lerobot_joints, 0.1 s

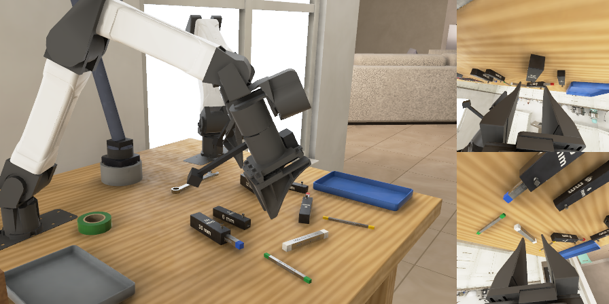R joints 29 26 86 42 80 -18, 450 -69 65, 29 35 -89, -76 65 1, 32. L joints 37 -34 153 15 95 4, 277 150 59, 63 -37 -69, 51 86 0, 43. Camera 780 -692 380, -53 80 -29, 83 56 2
{"right_j1.pos": 28.8, "right_j2.pos": 26.3, "right_j3.pos": 86.3, "right_j4.pos": 42.1, "right_j5.pos": 80.3, "right_j6.pos": -18.0, "right_grip.pos": 42, "left_j1.pos": 36.9, "left_j2.pos": -33.8, "left_j3.pos": 152.6, "left_j4.pos": 14.8, "left_j5.pos": 94.6, "left_j6.pos": 4.5, "left_grip.pos": 58}

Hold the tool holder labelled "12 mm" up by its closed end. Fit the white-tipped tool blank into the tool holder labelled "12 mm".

{"right_j1.pos": 25.0, "right_j2.pos": 30.2, "right_j3.pos": 81.1, "right_j4.pos": 42.2, "right_j5.pos": 71.8, "right_j6.pos": -30.6, "right_grip.pos": 43, "left_j1.pos": 36.9, "left_j2.pos": -33.8, "left_j3.pos": 152.6, "left_j4.pos": 14.8, "left_j5.pos": 94.6, "left_j6.pos": 4.5, "left_grip.pos": 58}
